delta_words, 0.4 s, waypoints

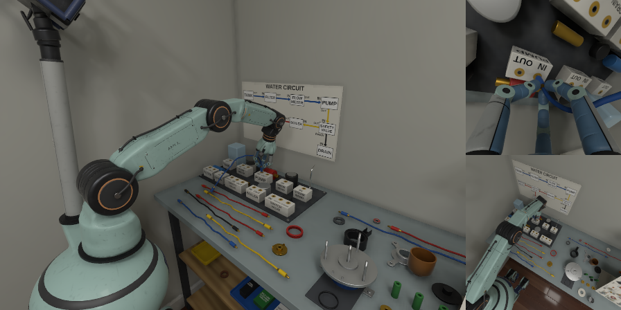R 114 500 1090, -20 95 23, -58 -30 76, 7, tips 0 -14 147, 9 5 147, -9 5 147. Base. Camera 590, -2 38 93, 100 5 0

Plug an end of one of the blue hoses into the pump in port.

R down 1 tipaway 0 close 7t500517491i477486484m520488485 B500500500
